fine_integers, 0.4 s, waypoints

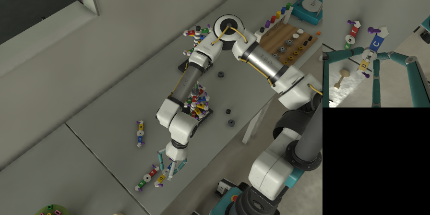R 322 206 864, -2 30 -95, -100 -7 -1, 21, tips 0 -37 199, 6 3 199, -6 4 199. Base. Camera 35 449 1936, 42 -35 -84, -70 -71 -6
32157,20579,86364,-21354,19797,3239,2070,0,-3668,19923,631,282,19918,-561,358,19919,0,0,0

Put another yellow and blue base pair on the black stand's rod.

36047,6593,97662,-26196,13979,4017,583,0,-2658,19773,465,-237,19772,-246,-477,19667,-11,16,-2
